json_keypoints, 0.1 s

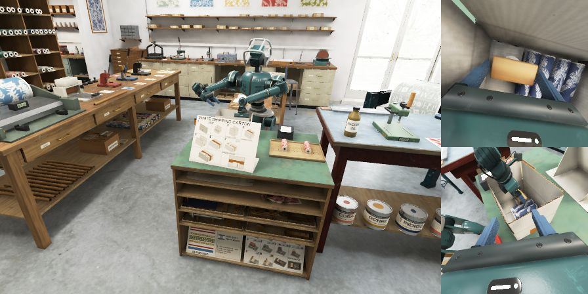R 513 -127 239, 0 87 -50, 100 0 -1, 70. L 532 111 79, 32 12 -94, 33 -94 -1, 98. Base. Camera 2136 871 786, -78 -45 -44, -51 86 1
{"right": {"points": [513.8, -231.4, 299.1, 468.3, -127.6, 239.3, 558.3, -127.4, 238.7]}, "left": {"points": [493.7, 96.4, 192.0, 551.7, 55.3, 78.8, 512.5, 166.7, 79.8]}, "base": [0.0, 0.0, 0.000]}

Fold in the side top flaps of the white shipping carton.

{"right": {"points": [513.7, -231.3, 299.0, 468.2, -127.5, 239.2, 558.2, -127.3, 238.7]}, "left": {"points": [493.8, 96.3, 196.1, 552.7, 52.4, 82.7, 511.5, 169.5, 83.9]}, "base": [0.0, -0.1, 0.000]}
